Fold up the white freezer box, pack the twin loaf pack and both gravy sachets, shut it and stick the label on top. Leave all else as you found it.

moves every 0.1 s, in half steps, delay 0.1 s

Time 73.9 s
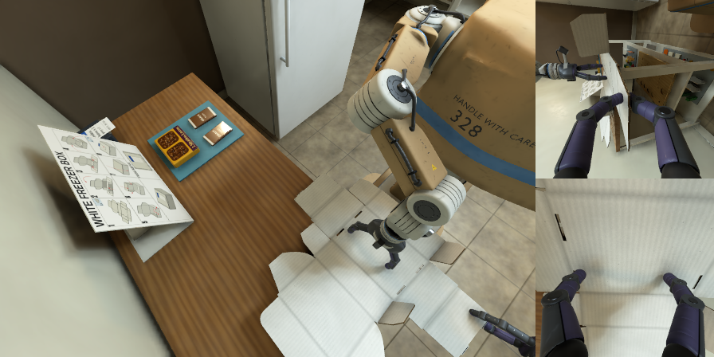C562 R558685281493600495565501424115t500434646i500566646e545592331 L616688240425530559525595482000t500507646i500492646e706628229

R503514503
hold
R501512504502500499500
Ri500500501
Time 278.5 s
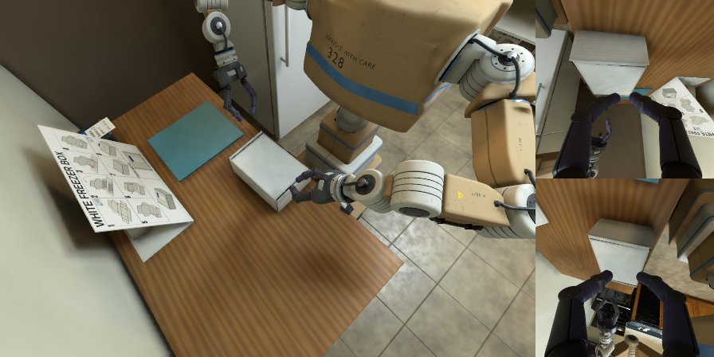C562 R470646378523582448569524569034t500474646i500525647e443595467 L507650319443570542441500419013t500515646i500486647e598613284

B488444529
B487439532
B486436533
B486435533
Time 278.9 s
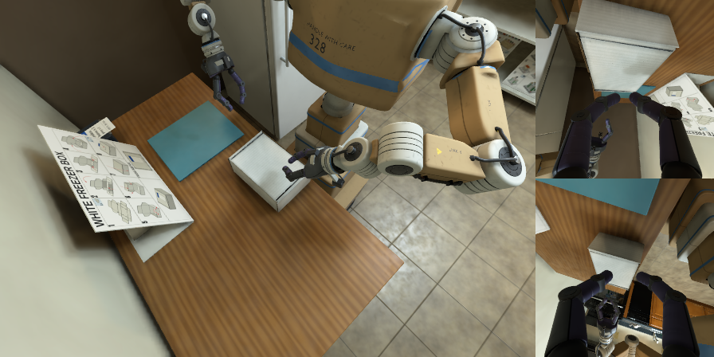C562 R460646390527582450562524574034t500474646i500525647e428595475 L502650334439571537448500414013t500515646i500486647e597613306

B487439531
B488444529
B489451526
B491459521
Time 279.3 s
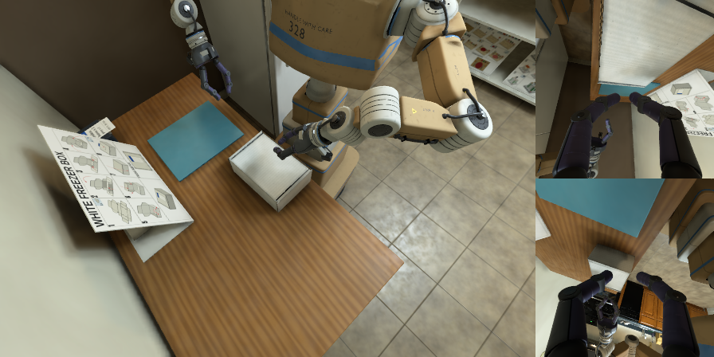C562 R449646402532582452556524579034t500474646i500525647e409595484 L496650350436571531456500410013t500515646i500486647e592613331

B493470515
B495480510
hold
hold
